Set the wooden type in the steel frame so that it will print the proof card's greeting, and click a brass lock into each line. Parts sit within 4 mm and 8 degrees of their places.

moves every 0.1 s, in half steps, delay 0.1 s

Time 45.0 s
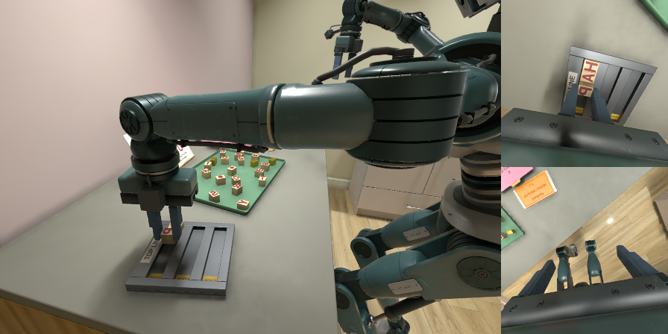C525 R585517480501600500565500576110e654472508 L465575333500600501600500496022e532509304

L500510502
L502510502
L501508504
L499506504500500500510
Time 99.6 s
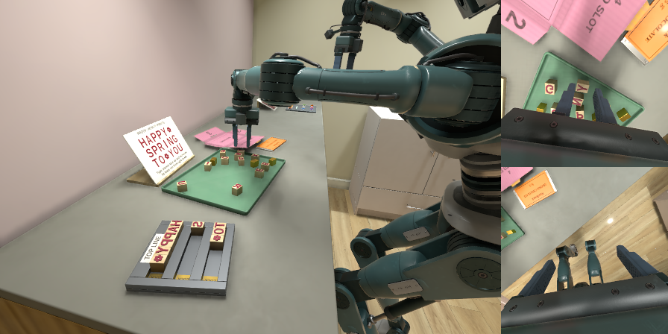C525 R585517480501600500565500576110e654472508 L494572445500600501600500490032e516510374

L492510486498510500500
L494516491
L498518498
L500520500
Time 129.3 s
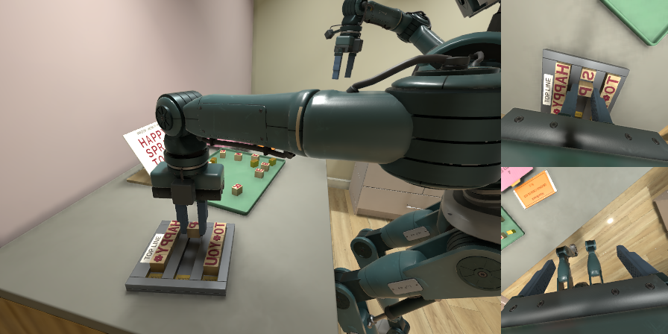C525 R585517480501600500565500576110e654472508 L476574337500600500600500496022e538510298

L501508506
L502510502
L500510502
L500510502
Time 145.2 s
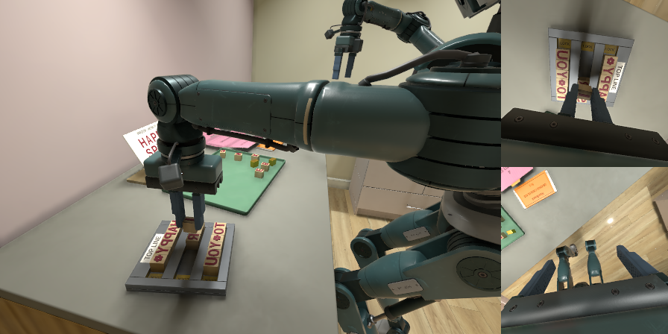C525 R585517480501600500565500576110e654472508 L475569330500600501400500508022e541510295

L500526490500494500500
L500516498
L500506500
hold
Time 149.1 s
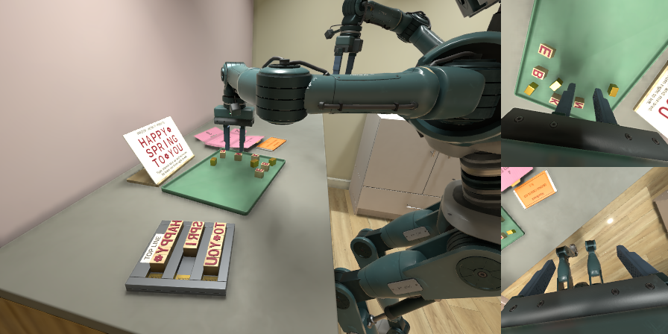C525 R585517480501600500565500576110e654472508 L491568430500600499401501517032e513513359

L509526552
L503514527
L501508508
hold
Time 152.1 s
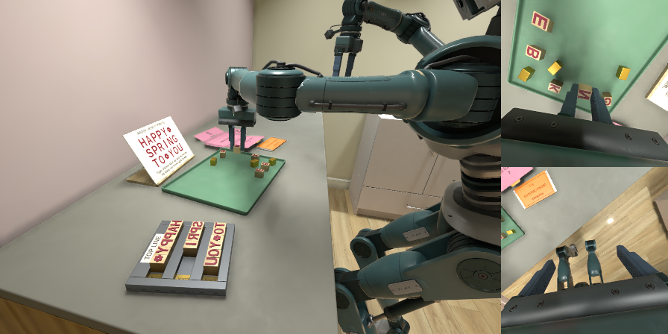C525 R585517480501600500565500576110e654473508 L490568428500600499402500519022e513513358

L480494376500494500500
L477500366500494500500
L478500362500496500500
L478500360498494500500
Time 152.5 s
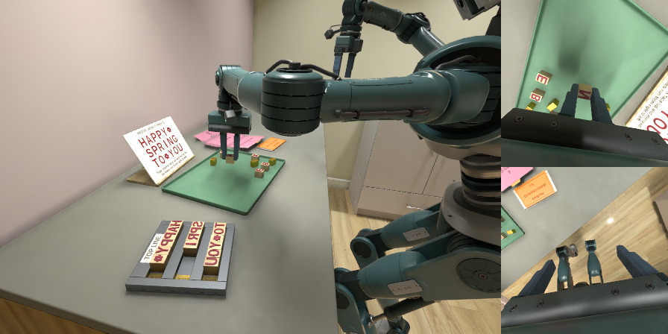C525 R585517480501600500565500576110e654473508 L486567400499600500401499515022e517513332

L478500360498494500500
L478500362498494500500
L476500360500494500500
L478500362500496500500
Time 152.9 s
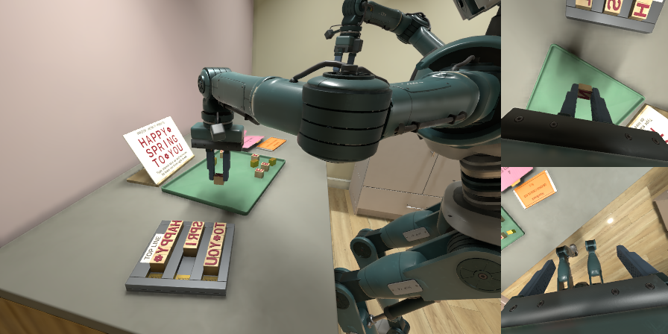C525 R585517480501600500565500576110e654473508 L481567369500600500400500510022e527512310

L478500362498496500500
L478500364498494500500
L479500368498494500500
L481504381500494500500
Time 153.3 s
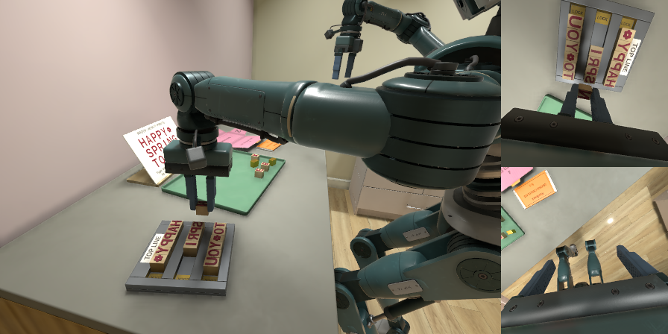C525 R585517480501600500565500576110e654473508 L477567339500600500400500506022e539511297

L485510404500496500500
L491520439
L495528469
L498526487
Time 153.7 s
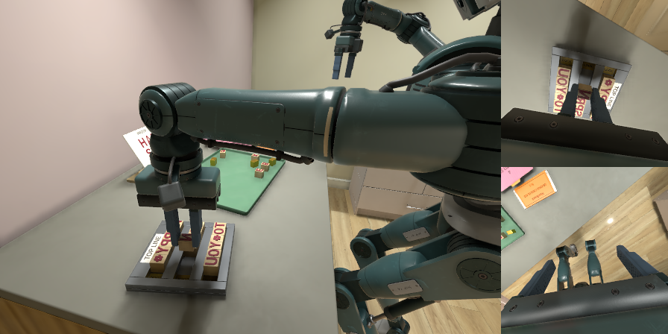C525 R585517480501600500565500576110e654473508 L475571324500600500400500505022e543510293

L498518498
L500508500500498500500
hold
hold
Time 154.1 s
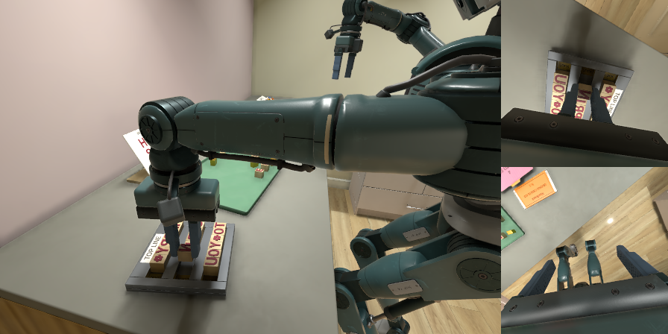C525 R585517480501600500565500576110e654473508 L475574323500600500400500504022e543510293

L500502502
L501504506
L501508506
L501510504
L500510502
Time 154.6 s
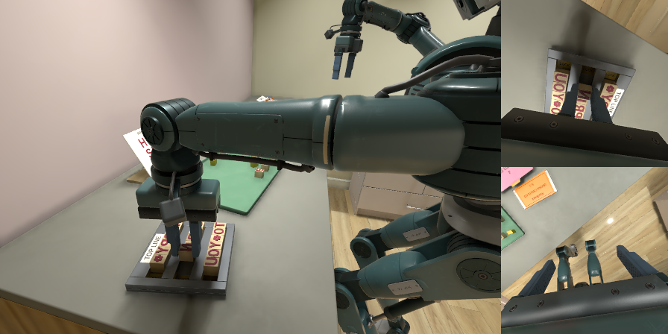C525 R585517480501600500565500576110e654473508 L475575324500600500400500504022e542510294

L500510502
L500510502
L501508504
L501506504498500500510
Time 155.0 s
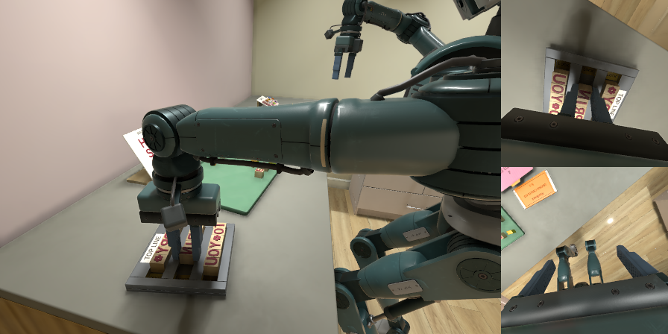C525 R585517480501600500565500576110e654473508 L475577325500600500400500504022e542511294

hold
L500500500500500500500
hold
hold
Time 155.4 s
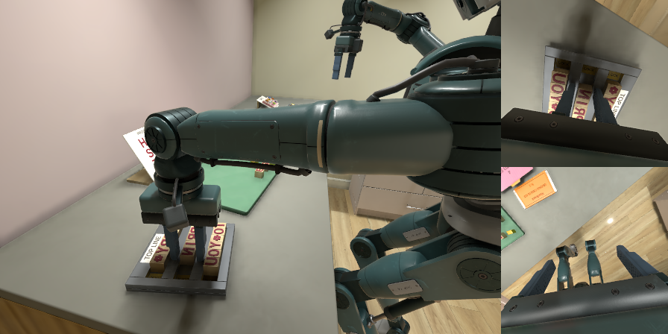C525 R585517480501600500565500576110e654473508 L475578325500600499400500504032e542511294

hold
L500494500
L500484502
L500466510500504500500
L502452525500510500500
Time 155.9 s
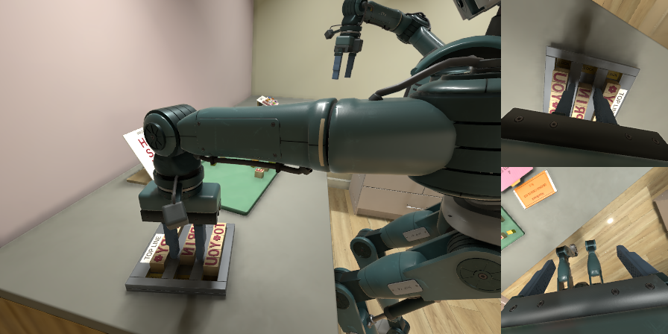C525 R585517480501600500565500576110e654473508 L475575325500600499400500504032e542510294

L502452557500522500500
L502460592500534500500
L505478617500544500500
L507492633500550500500
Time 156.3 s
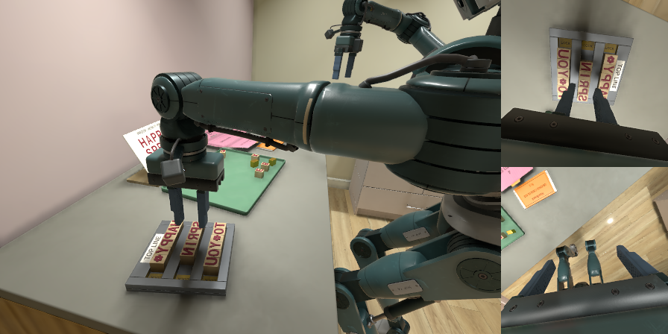C525 R585517480501600500565500576110e654473508 L476566341500600499403500524032e535511300

Re500500500 L505500639500550500500e443500569
L505500641500552500500
L505498639502552500500
L507502640500552498500
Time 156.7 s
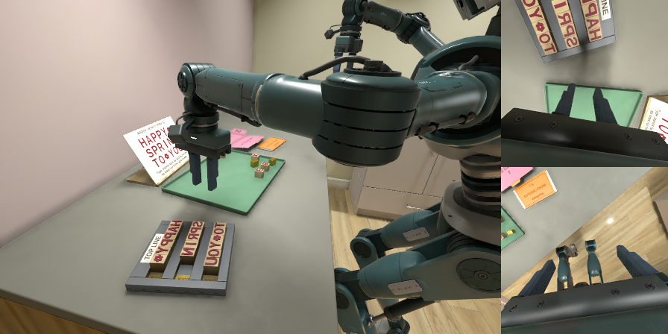C525 R585517480501600500565500576110e654473508 L477565375500600499423500564032e523512317

L505502639500552500500
L505502639502554500500
L507500640502554500500
L507500640502552500500
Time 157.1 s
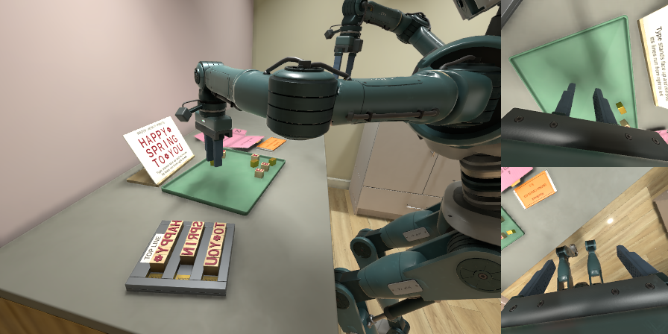C525 R585517480501600500565500576110e654473508 L477565402500600500450500587032e514513341

L507504641502552500500
L506510635500550500500
L505522617500544500500
L505532596502536500500
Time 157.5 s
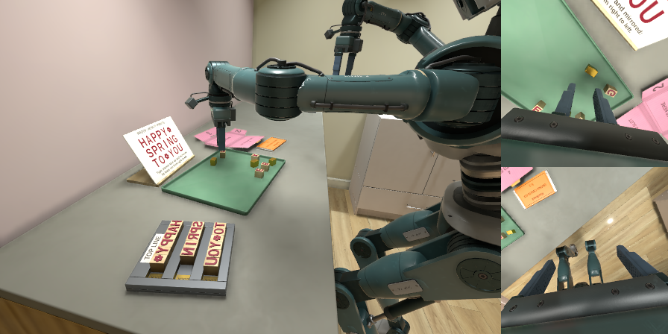C525 R585517480501600500565500576110e654473508 L479567432501600500487500599032e515514370

L502528559502522502500
L499518526502510502500
L499510508
L498504502
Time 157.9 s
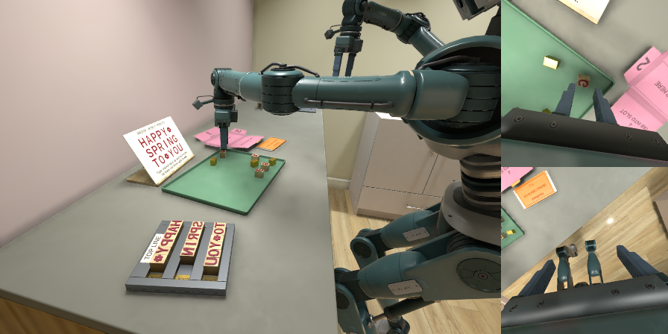C525 R585517480501600500565500576110e654473508 L479572443500600500502500600032e517516379

L498500500500500500500
hold
hold
L499504496
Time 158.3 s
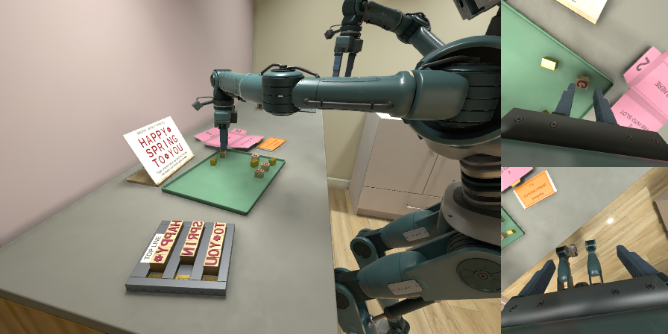C525 R585517480501600500565500576110e654473508 L479572443500600500502500600032e517516379

L499510492500502500500
L499516492
L499516496
L500518500
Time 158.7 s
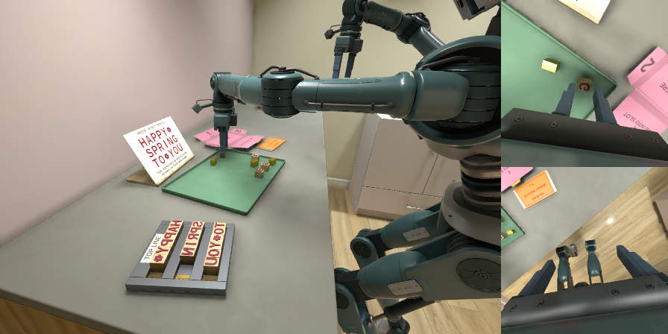C525 R585517480501600500565500576110e654473508 L479575442500600500503500600032e517517378

L500518500
L500514500
L500508500
hold
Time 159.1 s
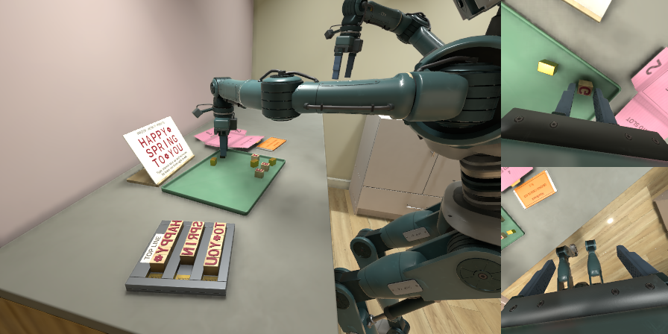C525 R585517480501600500565500576110e654473508 L479578442500600500503500600032e517518378

hold
L500500500500500500479
hold
hold
hold
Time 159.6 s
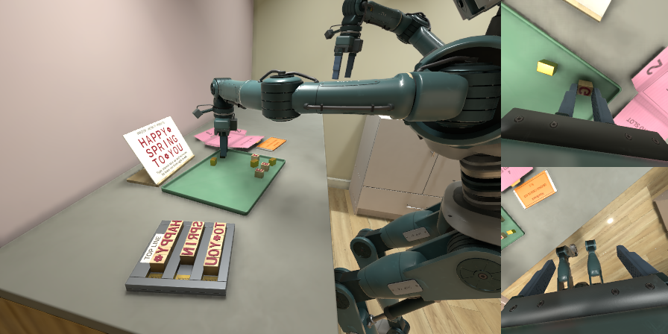C525 R585517480501600500565500576110e654473508 L479578442500600500503500600023e517518378

hold
hold
L500494500
L498484500
L499468496
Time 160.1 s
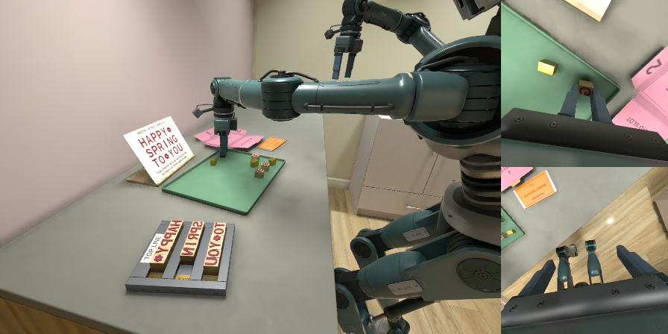C525 R585517480501600500565500576110e654473508 L479576442500600500503500600022e517518378

L500456488500504500500
L498458465500514500500
L497470438500524500500
L495484404500534500500
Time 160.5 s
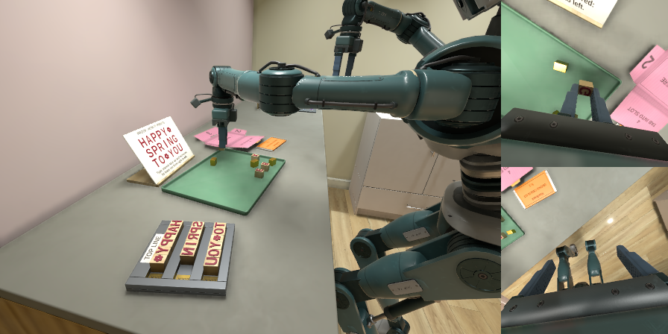C525 R585517480501600500565500576110e654473508 L478568435499600500513500599022e514514369

L495494381500542500500e487490382
L493498369498548500500
L494498365498550500500
L494500365498548498500
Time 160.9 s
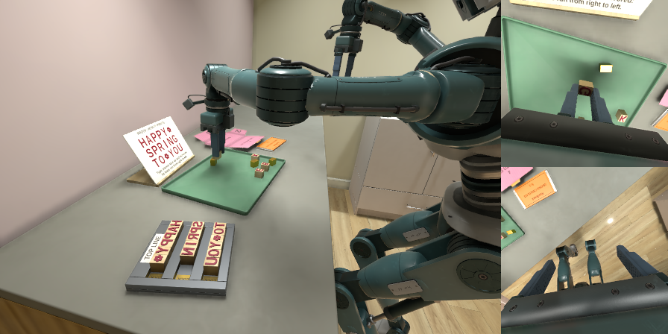C525 R585517480501600500565500576110e654473508 L477567407499600500546500589022e514513342

L494502365498548498500
L494500365500550500500
L494500365500550500500
L493500367498550500500
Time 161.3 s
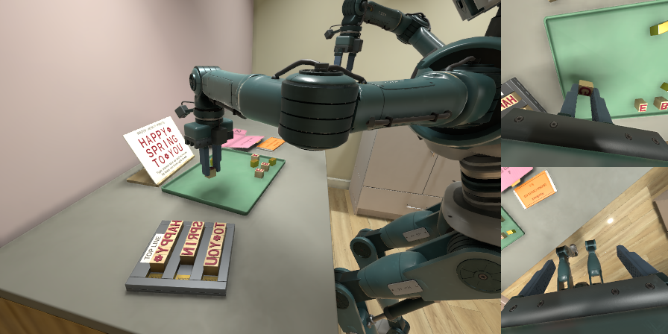C525 R585517480501600500565500576110e654473508 L477567373500600501578500562022e522513318

L493500367498550500500
L492500364498550500500
L493500367500550500500
L493498367500550500500
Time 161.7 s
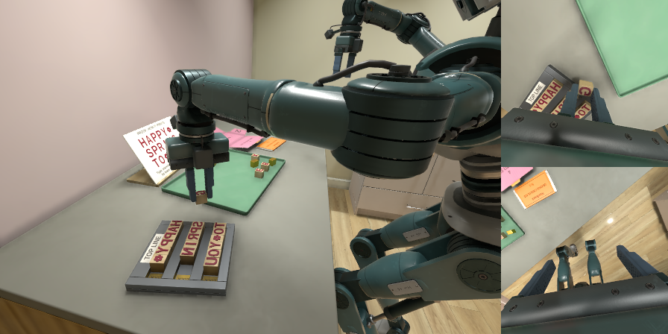C525 R585517480501600500565500576110e654473508 L476567347500600501594500533022e534512301

L495500371498548500500
L494504385498542500500
L495508406500536500500
L497520438500524500500
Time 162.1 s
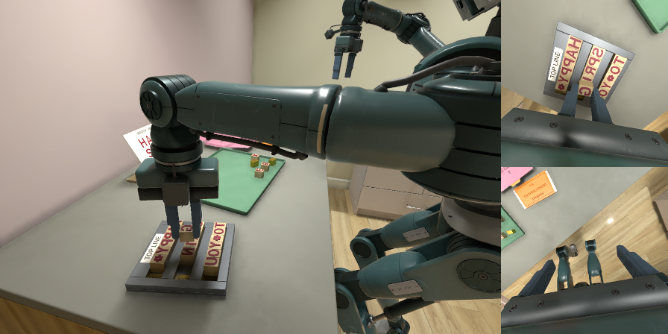C525 R585517480501600500565500576110e654473508 L475569320500600501600500500022e543511293

L499530471498512500500
L497526491
L500516498
hold
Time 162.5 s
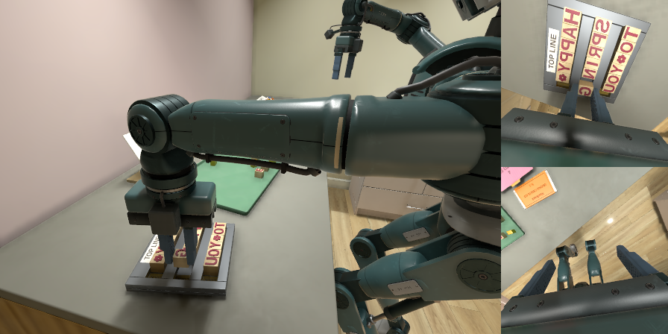C525 R585517480501600500565500576110e654473508 L475573318500600500600500497022e544511293

hold
hold
L500502502
L501506506500502500500
L501508508
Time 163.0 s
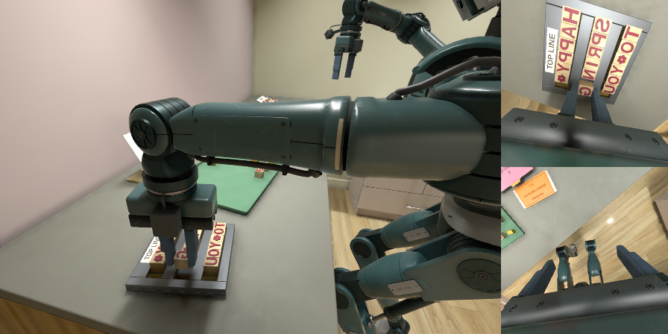C525 R585517480501600500565500576110e654473508 L475574319500600500600500496022e544511293

L499510504
L500512502
L502512502
L502510502
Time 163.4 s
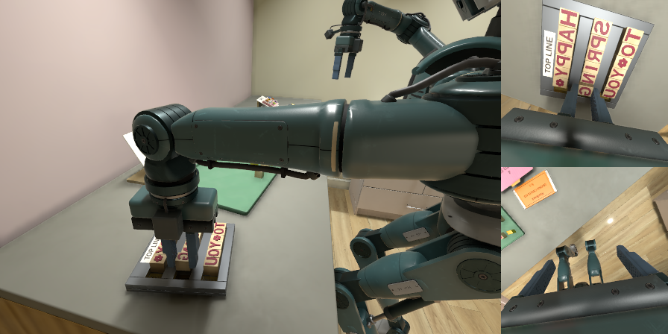C525 R585517480501600500565500576110e654473508 L475576320500600500600500496022e543511293

L500512502
L499506504500500500510
L500502502
hold
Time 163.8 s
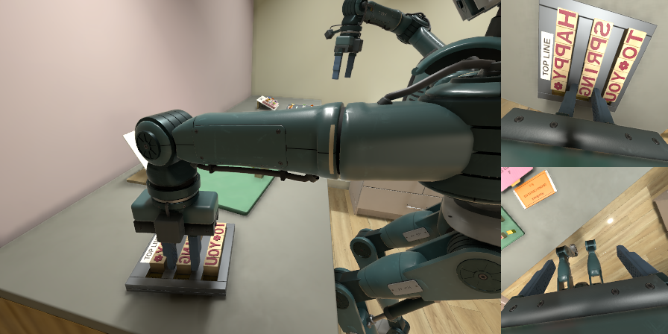C525 R585517480501600500565500576110e654473508 L475577320500600500600500496033e543511293

hold
L500500500
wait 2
L500494500
L500484502
L500466510500496500500
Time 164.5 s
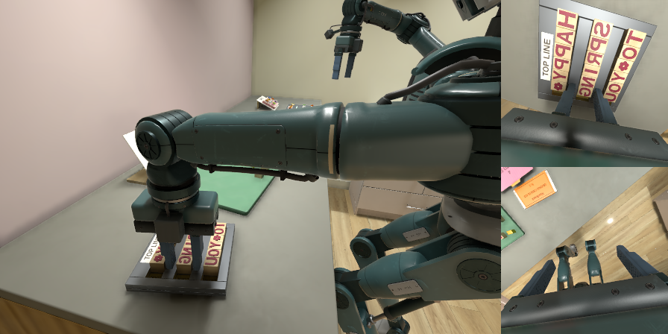C525 R585517480501600500565500576110e654473508 L475577320500600500600500496032e543511293

L499452526500488500500
L497452560500476500500
L497460595500464502500
L496478623500454500500
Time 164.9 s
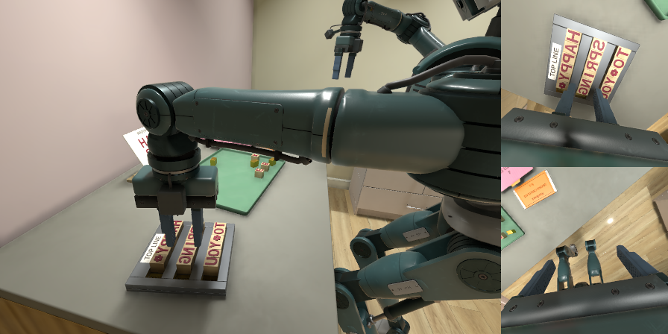C525 R585517480501600500565500576110e654473508 L475567330500600500600500509032e539511296

L497492640502446500500e440504560
Re500496500 L496500648500442500500e438500572
L496500650500442500500e436500584
L496500646502442500500e441502591
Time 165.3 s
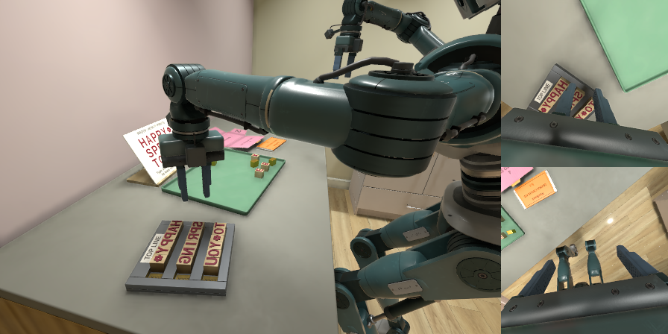C525 R585517480501600500565500576110e654472508 L473565360500600500588500548032e526512312

L498502648502442500500
L497500644500442500500
L498502648500442500500
L498506648502442500500
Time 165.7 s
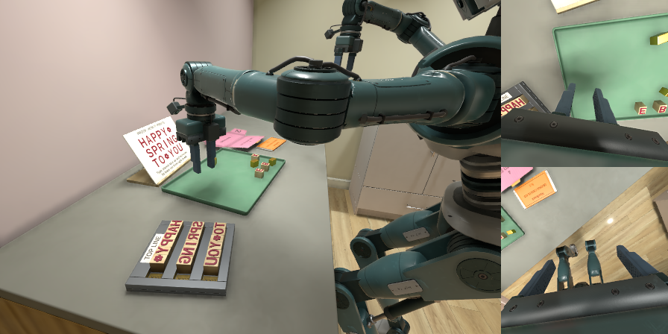C525 R585517480501600500565500576110e654472508 L472565393500600499559500580032e515512337

L499510642502444500500
L498522622500452500500
L498532599500460502500
L497528562500474502500
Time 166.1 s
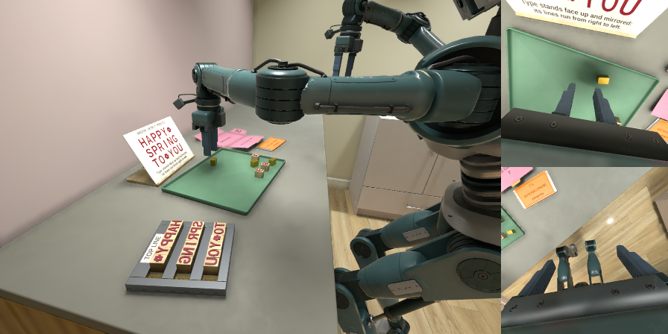C525 R585517480501600500565500576110e654472508 L471569422501600499524501597032e514514363

L499518530502488500500
L499508508502496500500
hold
hold
